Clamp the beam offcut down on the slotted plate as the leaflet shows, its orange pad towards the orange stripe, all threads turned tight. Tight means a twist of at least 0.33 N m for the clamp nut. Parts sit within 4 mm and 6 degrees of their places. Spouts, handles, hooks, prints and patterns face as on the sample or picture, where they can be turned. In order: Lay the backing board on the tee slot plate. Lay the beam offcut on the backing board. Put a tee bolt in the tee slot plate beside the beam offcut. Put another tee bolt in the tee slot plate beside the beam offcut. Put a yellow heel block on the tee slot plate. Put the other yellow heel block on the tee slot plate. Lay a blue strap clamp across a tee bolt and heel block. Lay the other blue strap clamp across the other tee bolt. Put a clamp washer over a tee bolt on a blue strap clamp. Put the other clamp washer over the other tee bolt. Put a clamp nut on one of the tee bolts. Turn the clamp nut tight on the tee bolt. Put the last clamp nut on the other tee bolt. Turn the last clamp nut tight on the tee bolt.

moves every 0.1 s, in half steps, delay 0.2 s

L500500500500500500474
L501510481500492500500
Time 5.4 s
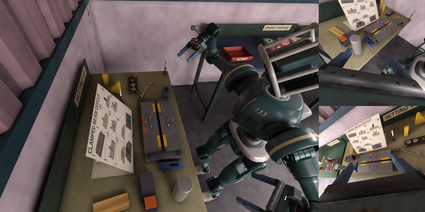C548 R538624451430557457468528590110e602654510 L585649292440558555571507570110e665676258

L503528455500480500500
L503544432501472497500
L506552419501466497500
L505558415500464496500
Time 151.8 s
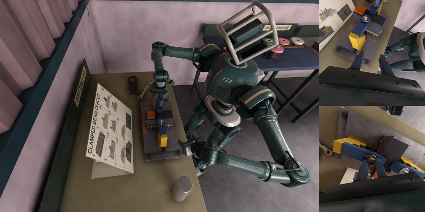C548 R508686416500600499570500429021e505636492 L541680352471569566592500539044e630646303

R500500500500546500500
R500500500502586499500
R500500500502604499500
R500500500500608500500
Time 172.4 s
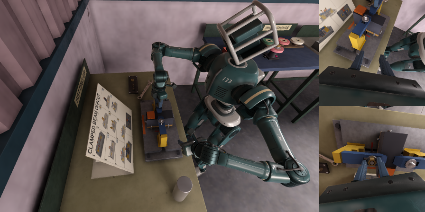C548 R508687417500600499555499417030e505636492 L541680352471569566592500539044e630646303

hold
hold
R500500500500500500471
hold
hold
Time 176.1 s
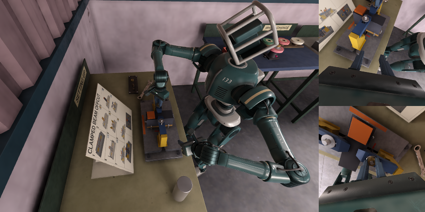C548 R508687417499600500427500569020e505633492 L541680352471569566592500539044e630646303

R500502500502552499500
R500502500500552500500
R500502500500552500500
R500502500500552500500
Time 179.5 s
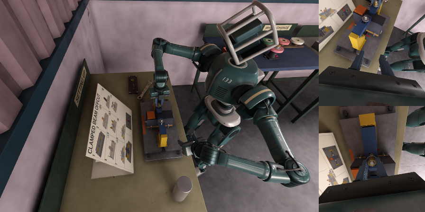C548 R508687417500600500596500529028e505630492 L541680352471569566592500539044e630646303

R500500500500496500500
R498500501500468500500
R499502503500432500500
R501502502500412500500
R500502500500406500500
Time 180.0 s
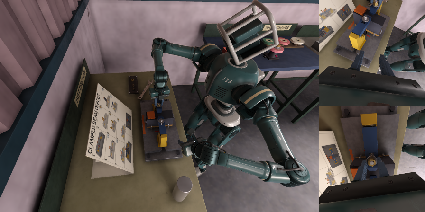C548 R508687417500600500593500538030e505630492 L541680352471569566592500539044e630646303

R500500500500406500500
R500500500500406500500
R500500500497406499500
R500500500497406499500e500500504
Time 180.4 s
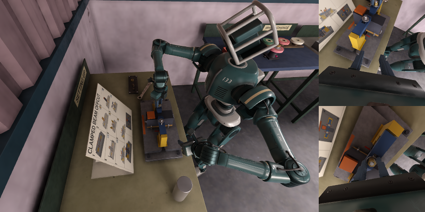C548 R508687417500600500556500583030e505632492 L541680352471569566592500539044e630646303

R500500500500406500500
R500500500501406502500
R500500500498406501500
R500500500498408501500
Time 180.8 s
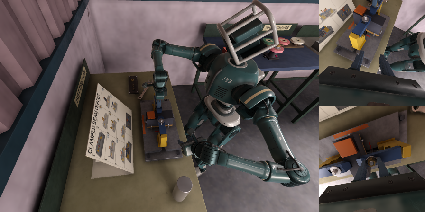C548 R508687417500600500481500598030e505632492 L541679353471569566592500539044e630645303

R500500500500438500500
R500500500500474500500
hold
R500500500
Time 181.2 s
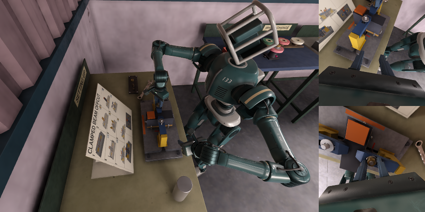C548 R508687417500600500428500570030e505634492 L541680353471569566592500539044e630645303

R500500500500502500471
hold
hold
hold
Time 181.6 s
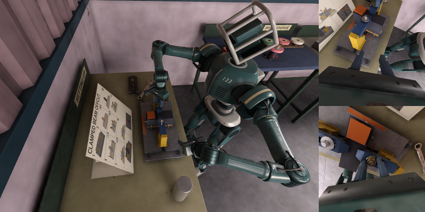C548 R508687417500600500427500568029e505634492 L541680352471569566592500539044e630645303

hold
R498500501500518500500
R498500501500542500500
R498500501502556499500
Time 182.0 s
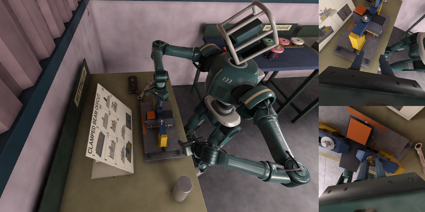C548 R508687417500600500427500568020e505634492 L541680352471569566592500539044e630645303

R498500501502556499500
R498500501500546500500
R498500501500532500500
R500500500500492500500
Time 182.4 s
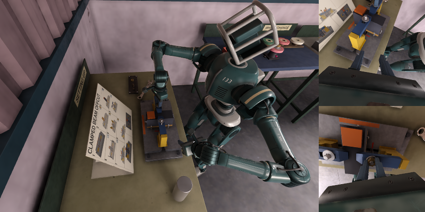C548 R508687417500600500450500586020e505633492 L541679352471569566592500539044e630645303

hold
hold
hold
hold
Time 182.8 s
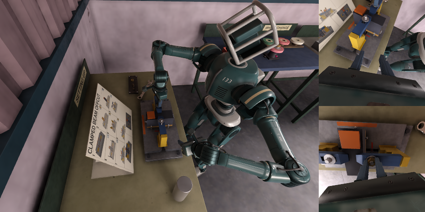C548 R508687417500600500458500591020e505633492 L541680352471569566592500539044e630645304

R500500500500512500500
R500500500500526500500
R500500500500536500500
R500500500500536500500
R500500500500524500500
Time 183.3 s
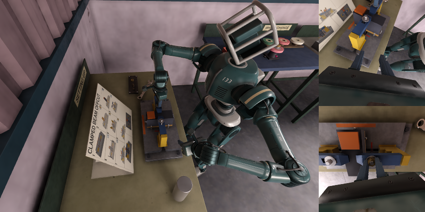C548 R508687417500600500462500593020e505633492 L541680352471569566592500539044e630645303

hold
hold
R500500500500504500511
hold
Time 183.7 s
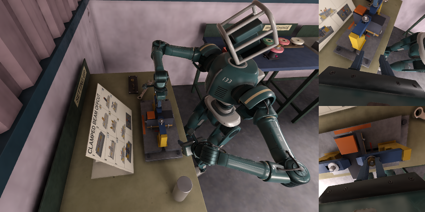C548 R508687417500600500480500598020e505633492 L541680352471569566592500539044e630645303

hold
hold
hold
hold
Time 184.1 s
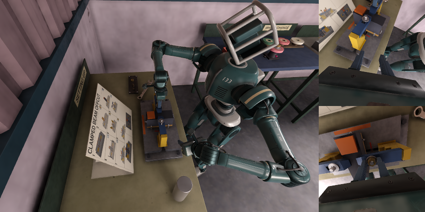C548 R508687417500600500481500598031e505633492 L541680352471569566592500539044e630645303

R495480507500500500504
R488464520500498500500
R469470551500496500500
R453486581500494500500
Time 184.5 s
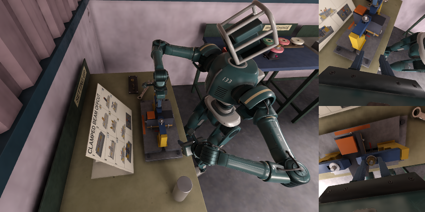C548 R507684418500600500481500598035e505633493 L541680352471569566592500539044e630645303

R446500596500494500500
R444510597500492500500
R445518594500492500500
R445522594500494500500e531510572
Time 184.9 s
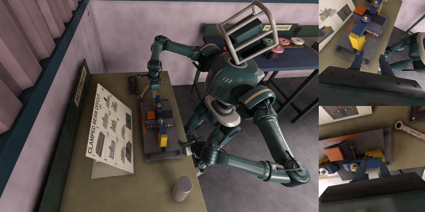C548 R497682435500600500477500597035e508632507 L541679353471569566592500539044e630645303

R445526594500494500500e532506567
R446526592500494500500e532514562
R446530592500494500500e532514553 Le500496500
R447534594500494500500
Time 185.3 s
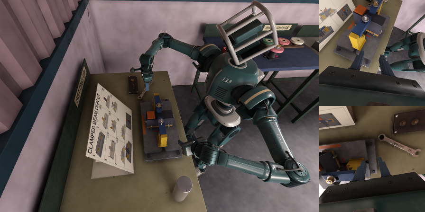C548 R485687456500600500472500596035e514635524 L541679352471569566592500539044e630646303

R446532592501494502500
R446530592501492502500
R447532594500492500500
R448532593500494500500
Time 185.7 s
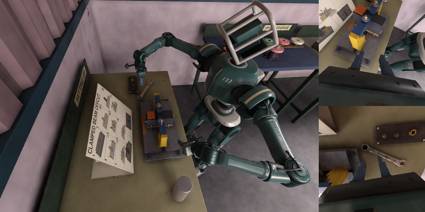C548 R475693473500600500468500595035e521638534 L541680352471569566592500539044e630645303

R447532591501494502500
R448534593501494502500
R449538590501494502500
R453546585501494502500
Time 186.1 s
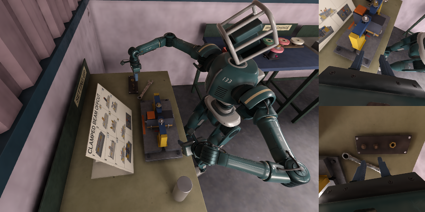C548 R463701496500600500463500593035e524641538 L541679352471569566592500539044e630645303

R467552560
R482550533502498499500
R492532511502498499500
hold
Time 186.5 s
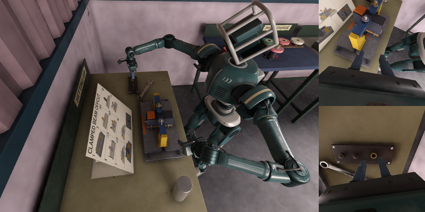C548 R455711512500600500460500592035e524644538 L541680353471569566592500539044e630645303

hold
hold
R500526500e495500496
R500548500501502502500
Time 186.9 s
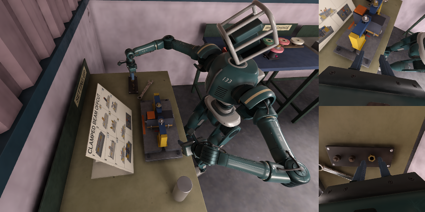C548 R454714513501600501459499591035e523645537 L541680352471569566592500539044e630645303

R499536498
hold
R500500500
hold
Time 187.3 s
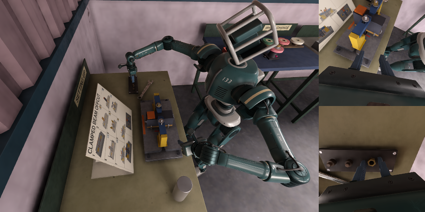C548 R454720512500600501460499592035e523646536 L541680353471569566592500539044e630645303

hold
hold
R500500500500500500466
hold
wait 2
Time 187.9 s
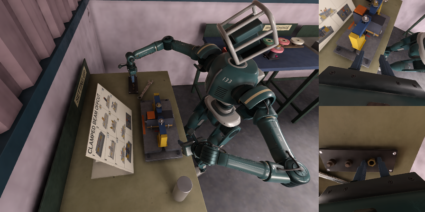C548 R454720513500600501460499592027e523646536 L541680352471569566592500539044e630645303

hold
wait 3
R503476496
R507454487500498500500
R520446457
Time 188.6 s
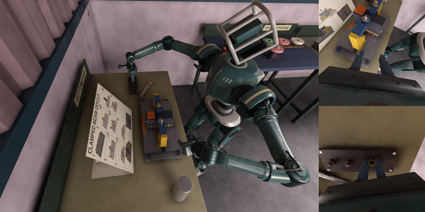C548 R454720513500600501460499592020e523646536 L541680352471569566592500539044e630645303

R536452428500496500500
R543458412500494500500
R545462409499494498500
R546464406499494498500
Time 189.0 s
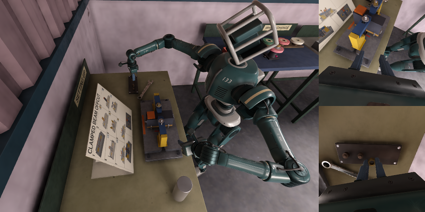C548 R458710504499600501458498591020e524643538 L541680352471569566592500539044e630645303

R544464407499494498500
R544462407499494498500e478486476
R544464407502494499500e474484466
R545464409502494499500e472486461
